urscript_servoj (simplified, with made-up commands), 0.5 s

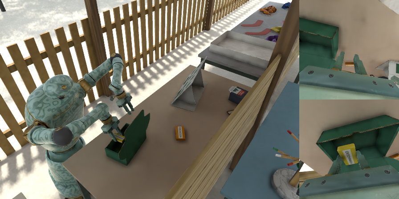R joints 138 14 -105 109 -118 94 -106, 538 -22 123, 41 -6 -91, 15 99 0, 43. L joints 150 53 -118 130 -118 80 -133, 531 201 140, 48 -7 -87, 14 99 -1, 30. Torso joints 140. Base. Camera 1064 -775 1178, -28 71 -65, 94 35 -3
right: servoj([2.4128, 0.2426, -1.8398, 1.8969, -2.0640, 1.6364, -1.8519])
right: rq_move(155)
left: servoj([2.6247, 0.9218, -2.0574, 2.2749, -2.0563, 1.3885, -2.3278])
left: rq_move(186)
set_torso([0.140])
set_base([0.000, 0.000, 0.0000])

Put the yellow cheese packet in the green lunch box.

right: servoj([2.3008, 0.2344, -1.9201, 1.8678, -2.1618, 1.5453, -1.7975])
right: rq_move(159)
left: servoj([2.6255, 0.9227, -2.0571, 2.2762, -2.0563, 1.3892, -2.3275])
set_base([0.000, 0.000, 0.0001])
